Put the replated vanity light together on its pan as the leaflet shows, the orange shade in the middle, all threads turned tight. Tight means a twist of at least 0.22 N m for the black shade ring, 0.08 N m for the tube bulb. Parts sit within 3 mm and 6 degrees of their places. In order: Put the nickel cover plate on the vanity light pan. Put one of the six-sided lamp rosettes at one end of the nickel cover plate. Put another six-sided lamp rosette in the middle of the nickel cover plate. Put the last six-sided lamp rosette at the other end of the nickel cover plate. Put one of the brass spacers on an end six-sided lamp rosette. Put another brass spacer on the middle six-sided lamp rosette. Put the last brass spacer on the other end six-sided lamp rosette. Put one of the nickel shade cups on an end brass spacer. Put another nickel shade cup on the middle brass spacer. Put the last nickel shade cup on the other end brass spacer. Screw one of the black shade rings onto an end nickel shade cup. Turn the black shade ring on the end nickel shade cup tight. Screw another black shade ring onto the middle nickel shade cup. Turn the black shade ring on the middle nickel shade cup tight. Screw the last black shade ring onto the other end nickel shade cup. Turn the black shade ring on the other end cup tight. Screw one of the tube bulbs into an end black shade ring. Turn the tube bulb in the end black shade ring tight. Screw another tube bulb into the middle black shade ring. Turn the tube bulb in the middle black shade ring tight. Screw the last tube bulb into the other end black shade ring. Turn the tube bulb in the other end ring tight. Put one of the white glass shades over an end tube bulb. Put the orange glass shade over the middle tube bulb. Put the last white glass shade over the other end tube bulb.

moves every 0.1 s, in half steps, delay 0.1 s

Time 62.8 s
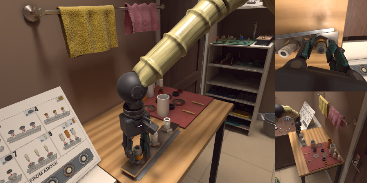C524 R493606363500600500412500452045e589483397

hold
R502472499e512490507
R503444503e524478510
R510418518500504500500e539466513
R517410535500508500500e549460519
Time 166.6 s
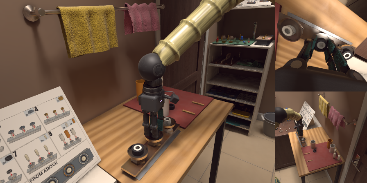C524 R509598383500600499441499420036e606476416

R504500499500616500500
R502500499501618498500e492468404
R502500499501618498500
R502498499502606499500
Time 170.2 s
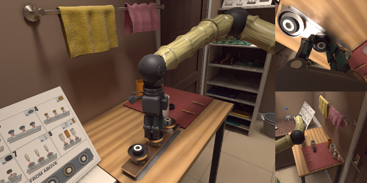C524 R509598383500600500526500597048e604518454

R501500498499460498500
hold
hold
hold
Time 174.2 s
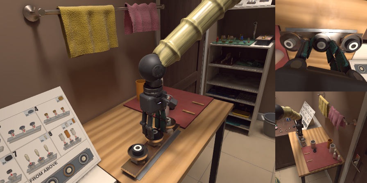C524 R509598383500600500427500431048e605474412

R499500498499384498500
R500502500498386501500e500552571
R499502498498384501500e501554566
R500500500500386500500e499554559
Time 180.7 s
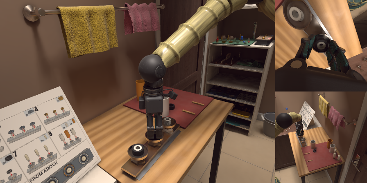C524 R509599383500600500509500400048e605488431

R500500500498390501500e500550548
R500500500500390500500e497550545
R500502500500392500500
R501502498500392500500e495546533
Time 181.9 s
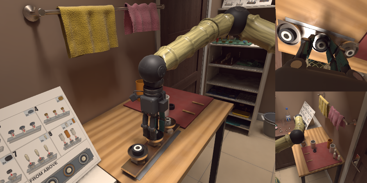C524 R509599382500600500554500584048e604517453

R500500500498438501478
R499500498499464498500
hold
hold
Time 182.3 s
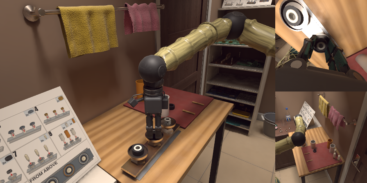C524 R509599383500600500508500600036e603521455

hold
hold
R499500498501540502500e501494498
R501500498501582502500
R501500498500600500500e504468486
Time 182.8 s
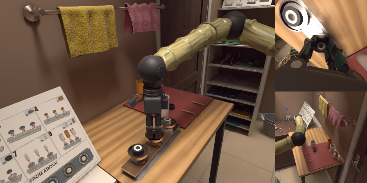C524 R509599383500600500520500598036e603521455

R499500498500604500500
R499500498500606500500e502464480
R499500498502606499500e502466480
R500498500502606499500
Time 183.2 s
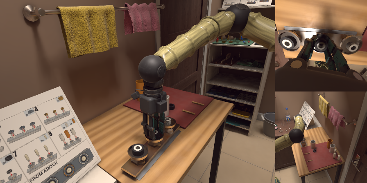C524 R509599383500600500583500555036e604513451

R499498498502606499500e503456474
R499498498502606499500
R500498500500606500500e503456468
R500498500500606500500e503458468
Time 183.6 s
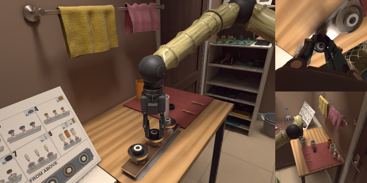C524 R509599383500600500597500477036e605504446

R500498500502608499500
R500498500502610499500e501450456
R500498500502610499500
R500498500502612499500e501450448
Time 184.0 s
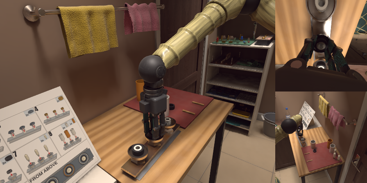C524 R509599383500600499549499413036e605494438

R500496500502614499500
R500496500502614499500e499448435
R500496500502616499500
R500496500502614499500e498450425
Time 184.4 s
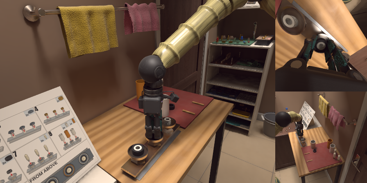C524 R509599383500600499465499406036e605483426

R500496500502606499500
R500496500502596499500e497462428
R500496500504578499500
R500494500504560499500
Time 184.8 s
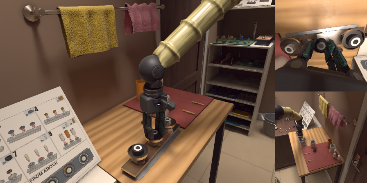C524 R509600383500600499408499461036e605474410

R501494502502554499500e498484459
R501494502502550499500
R501494502502530499500
R502494499500512500500
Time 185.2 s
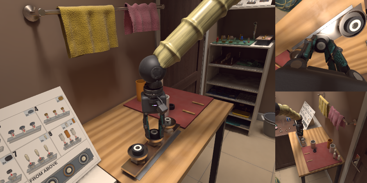C524 R509600383500600500400500502036e604470401

hold
hold
hold
R499494498500512500500
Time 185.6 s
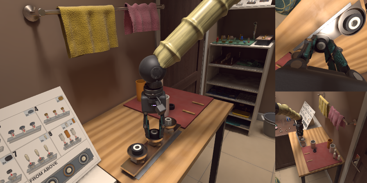C524 R509600383500600500400500507036e604470399

R499494498500522500500
hold
R502494499502508499500
hold
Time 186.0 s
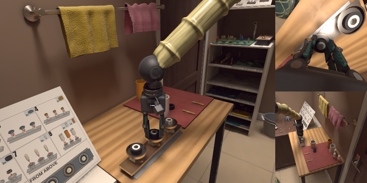C524 R509600383500600500401500516036e604469397

hold
R502494499500502500515
hold
hold
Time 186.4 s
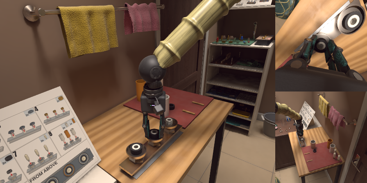C524 R509599383500600500401500517044e604469397

R500502500
hold
hold
hold
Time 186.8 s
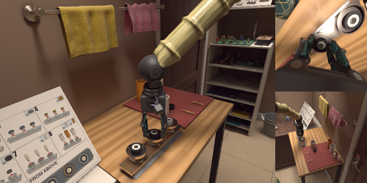C524 R509599383500600500402500517051e604469397

hold
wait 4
R505478509
R509456522500502500500
R521452550500504500500e541482532
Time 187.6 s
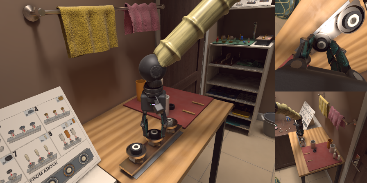C524 R510598384500600500402500517051e605468397

R532462578499506498500e546484549
R537474595499508498500e548488550
R538478599500510500500e548490548
R538480597500510500500e545492547
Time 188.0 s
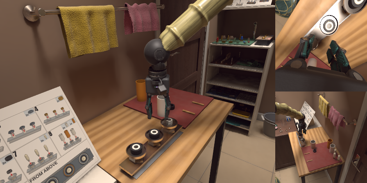C524 R516589399500600500402500522051e615464406

R538482599502508499500e545494545
R538484599502508499500e544496543
R539482597500508500500e544498541
R540480599500508500500e544500541
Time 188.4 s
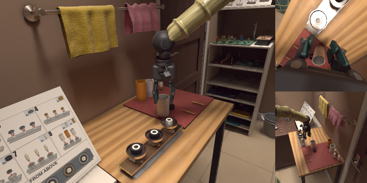C524 R524585421500600500404500528051e626463416

R540482599501508498500e541502540
R537490595501508498500e534506538
R532500586502508499503e527508536
R523524564502506499500
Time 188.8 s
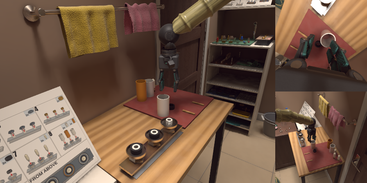C524 R533581443500600499406500534051e635464426

R516546541502504499500
R508558519
R501558504
R499552498e478520511
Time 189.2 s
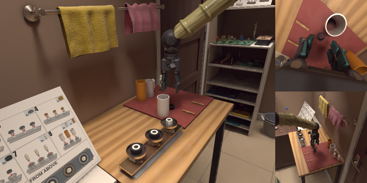C524 R537590453500600500407500537054e635467431

R499542498
R500522500
R499506498
hold
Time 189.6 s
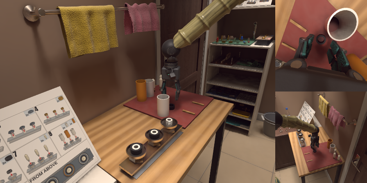C524 R537599453500600500407500537054e631470433

hold
hold
hold
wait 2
R502516499
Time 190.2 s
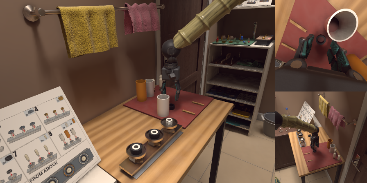C524 R537599453500600500407500537054e631470433

R504534501
R502544501
R500542500
R502536499
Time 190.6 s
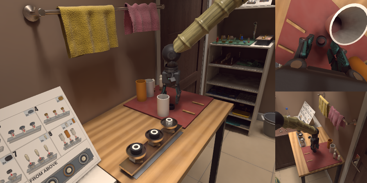C524 R537605453500600500407500537054e628472434

R500528500e491514511
R500514500e497508509
hold
hold
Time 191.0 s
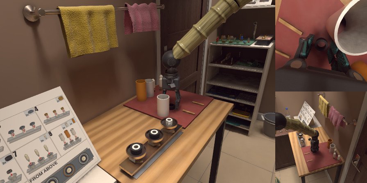C524 R537611453500600500407500538054e626475435

R499500498500500500472
hold
hold
hold
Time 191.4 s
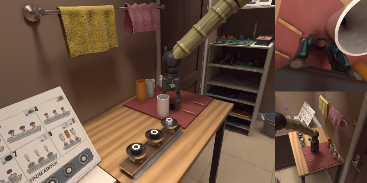C524 R537612453500600500407500538054e626475435

hold
hold
hold
hold
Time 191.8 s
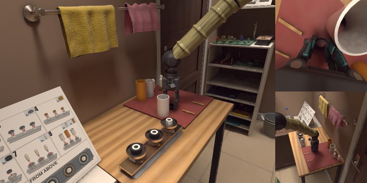C524 R537612453500600500407500537037e626475435

hold
hold
R500472500
R500442500
R501414498e540470488
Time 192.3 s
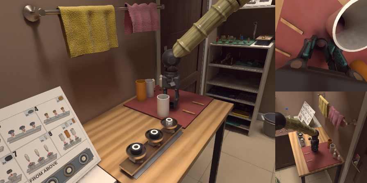C524 R537608454500600500407500537037e627474435

R499400498e546466486
R499396496500496500500e545468484
R497398490500486500500e542472487
R494418479499462498500e536486502
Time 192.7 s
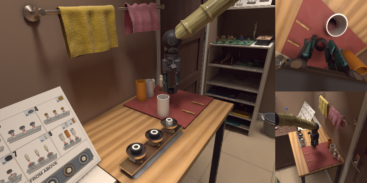C524 R537586453500600500406500535037e637467431

R490442466499440498500e528500517
R489470462499430498500e520510525
R488484460498426501500e511516530
R489496457498426501500e507520531
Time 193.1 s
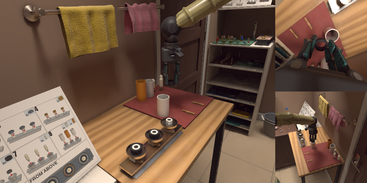C524 R535575445500600500401500490037e643466434

R489502457500428500500e501522531
R489506457500428500500e497526532
R487508458498428501500e495526531
R490512459498428501500e492528530
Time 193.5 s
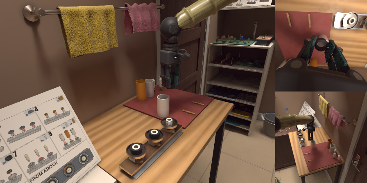C524 R533575436500600500421500438037e644470440

R490514459500428500500e490530528
R489514457500428500500e485530527
R489514457500426500500e484530524
R489516457498428501500e482530522
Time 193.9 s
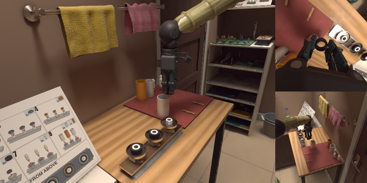C524 R530578427500600500466500406037e641476446

R490516459498428499500e482532522
R490516459500428500500e479532521
R489516457500428500500e479530519
R489514457500428500500e477530515
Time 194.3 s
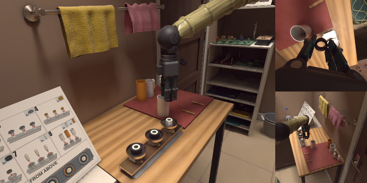C524 R528582418500600500521500402037e637483451

R489516457500428500500e475532514
R490518459498428501500
R490520459498428501500
R491524463500434500500
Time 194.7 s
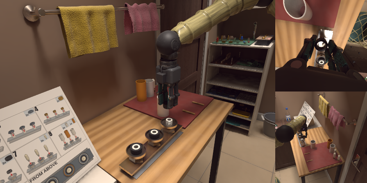C524 R526585409500600500570500429037e632489454

R492526467500446500500e474530510
R495530476500462500500
R497532489498478501500
R498520494
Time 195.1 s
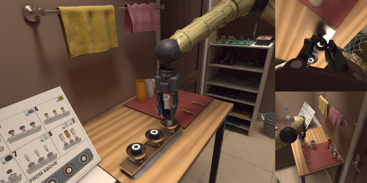C524 R524592403500600500591500458037e626495455

R499504498500498500500
hold
hold
hold
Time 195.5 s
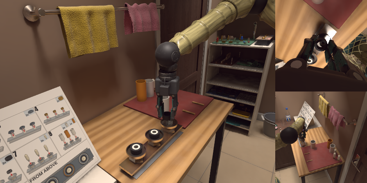C524 R524593403500600500592500460037e625497456

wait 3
R503500497
R507500494
R507500494
R507502494
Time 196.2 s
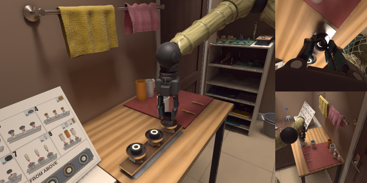C524 R525593402500600500592500460037e625496456

R507504496
R503508497
R501510498
R500510500
